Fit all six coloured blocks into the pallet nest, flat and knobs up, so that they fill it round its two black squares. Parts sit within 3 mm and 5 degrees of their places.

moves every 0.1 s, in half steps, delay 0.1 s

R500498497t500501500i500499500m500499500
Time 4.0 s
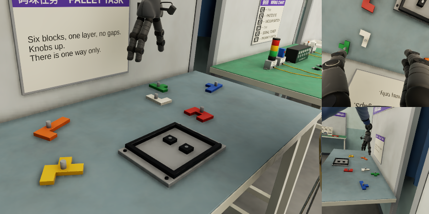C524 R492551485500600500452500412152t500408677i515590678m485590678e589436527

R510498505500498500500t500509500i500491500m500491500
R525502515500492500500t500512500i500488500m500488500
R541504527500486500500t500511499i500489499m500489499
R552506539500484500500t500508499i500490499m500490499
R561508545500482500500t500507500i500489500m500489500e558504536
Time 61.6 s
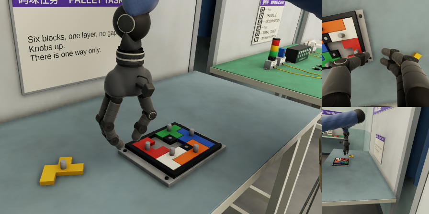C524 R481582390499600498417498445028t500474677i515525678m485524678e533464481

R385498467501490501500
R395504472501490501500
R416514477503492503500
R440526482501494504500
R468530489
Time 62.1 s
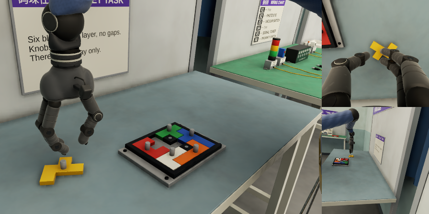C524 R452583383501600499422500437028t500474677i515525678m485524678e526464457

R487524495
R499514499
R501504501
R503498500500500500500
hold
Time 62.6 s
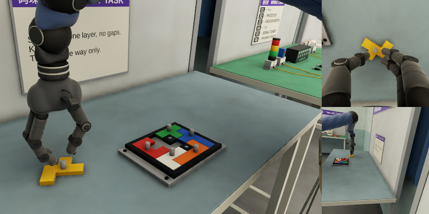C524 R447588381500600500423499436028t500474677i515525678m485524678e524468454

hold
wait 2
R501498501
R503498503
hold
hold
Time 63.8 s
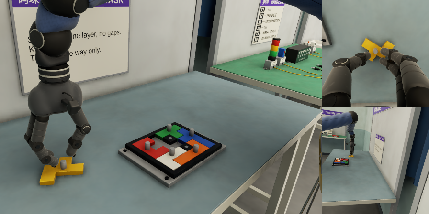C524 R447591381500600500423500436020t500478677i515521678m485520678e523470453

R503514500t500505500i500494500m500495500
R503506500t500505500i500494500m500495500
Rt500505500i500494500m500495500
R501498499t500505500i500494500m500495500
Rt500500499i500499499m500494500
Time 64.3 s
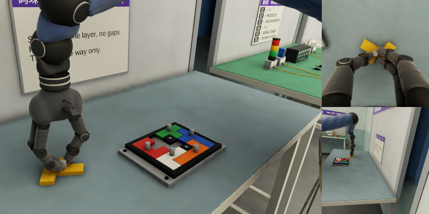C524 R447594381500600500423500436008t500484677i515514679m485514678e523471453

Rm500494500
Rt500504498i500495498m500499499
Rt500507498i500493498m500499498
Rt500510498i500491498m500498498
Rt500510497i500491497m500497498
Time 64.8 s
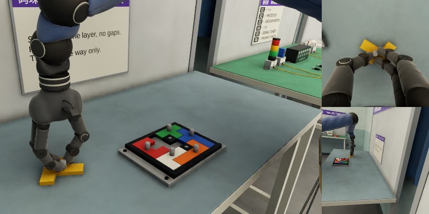C524 R447594381500600500423500436004t500485676i515513679m485509677e523471453

Ri500490497m500497499
Rt500507497i500489496
Rt500507497
hold
R501496499
R501480499
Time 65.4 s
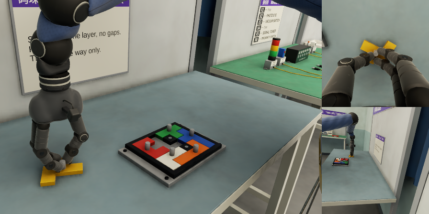C524 R447594381500600499423500436001t500486677i515514679m485505676e523471453

R504462499503496500500
R515438505501486499500
R528426510500474500500e524442514
R546440523500454500500e530438529
R564464531500436497500e532444538
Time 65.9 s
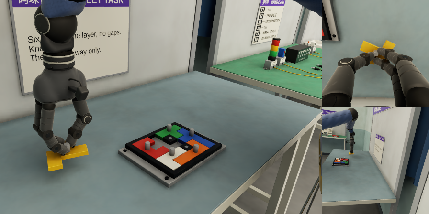C524 R453580384500600500438500422000t500487676i515514679m485505676e528459457

R571482538499428496500e532452544
R572490537499426496500
R572496534499426496500
R572498537499426496500
R572498537499426496500e533460532
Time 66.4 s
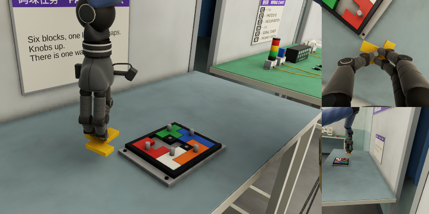C524 R472578393502600500501500400000t500487676i515514679m485505676e537446469

R572496534499426496500e536456527
R572496534497426497500e534462528
R572498534497426497500e536464530
R571496535497426497500e536464527
R571498535499426496500e534468525
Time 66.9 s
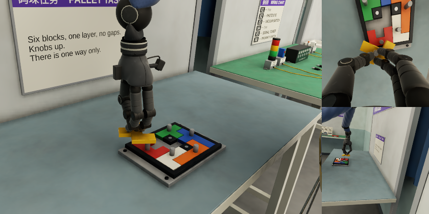C524 R489578402504600500559498420000t500487676i515514679m485505676e546436475

R565500532497432497500e533472524
R561504528496438496500e527478521
R549516520497456497500
R535530514500472497500
R518532508500486497500
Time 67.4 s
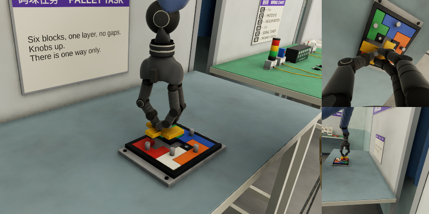C524 R506582410506600500593495463000t500487676i515514679m485505676e554430481

R506524500
R501512499
hold
hold
R500498497
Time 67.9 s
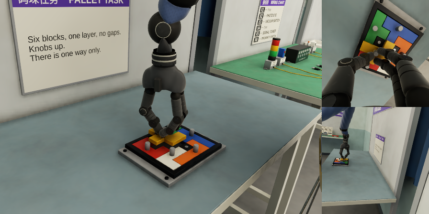C524 R507586411506600500593494465000t500487676i515514679m485505676e552432482

hold
R500498497
R499498496
hold
hold
hold
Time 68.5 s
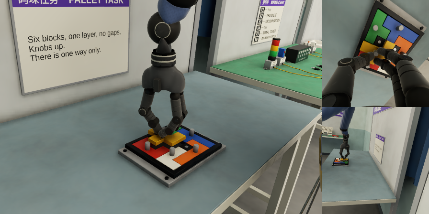C524 R506586410507600500593494465000t500487676i515514679m485505676e552432482

R502500496500502500500
R500502494501504499500
R500506494
R500506494
R502508496
R501508499
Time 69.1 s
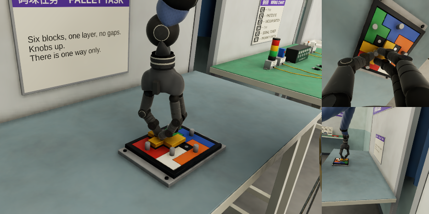C524 R506587410507600501593494463000t500487676i515514679m485505676e550434481

R501510499
R501510499
R502508496
R500508497
R501506499t500506498i500488495e496506498
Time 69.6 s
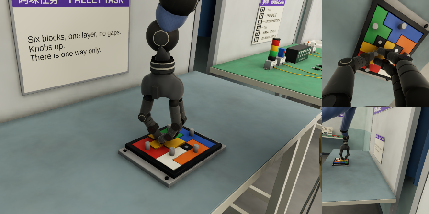C524 R506590410507600501593493463000t500487676i515514679m485505676e549436481

R501502499e499502499
Re499502501
hold
hold
R500500497t500503499i500494498
Rt500499500i500499500
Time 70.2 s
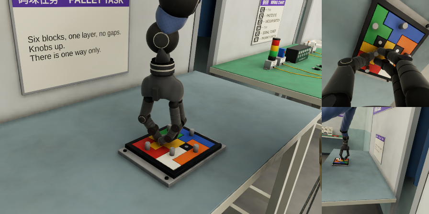C524 R506591410507600501593494463001t500486677i515514679m485505676e549436480

Rt500498500i500501500m500502500
R500496497t500497500i500503500m500503500
R500482497t500496500i500504499m500505500
R503462497t500492500i500507499m500510501
R504440496500500503500t500485500i500514499m500519502e532464508
R506424495498500504500t500482500i500517499m500523502e542452507
R507414490500500506500t500487500i500512500m500518501e546448506
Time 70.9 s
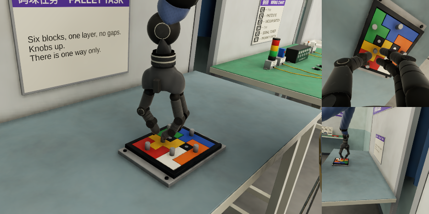C524 R506584410506600500593494463020t500477677i515522678m485516677e553431481

R510414488501500504500e546452506
R515424484500500503500i500502500e544460503
R516438482500500503500m500502500e537464501
R513454485500500503500
R510470488500500503500
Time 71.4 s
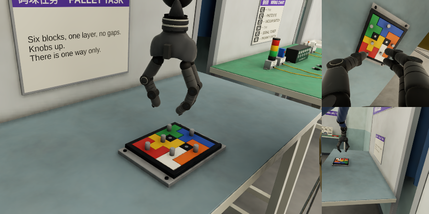C524 R509564407501600500593499463047t500464677i515534678m485534678e565418482

hold
R503496494
hold
hold
hold
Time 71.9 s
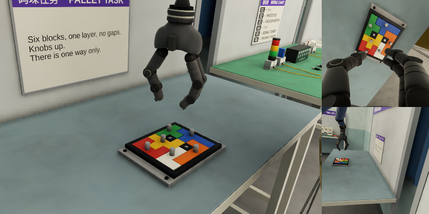C524 R510560406500600500593500463048t500464677i515534678m485534678e568416482

hold
R503498497
hold
hold
hold
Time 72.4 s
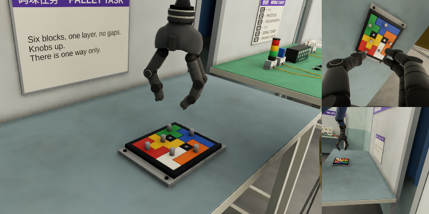C524 R511560406500600500593500463048t500464677i515534678m485534678e568416482

hold
hold
hold
hold
hold
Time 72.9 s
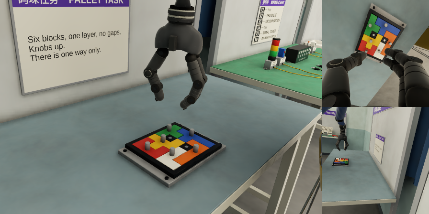C524 R511560406500600500593500463048t500464677i515534678m485534678e568416482

done
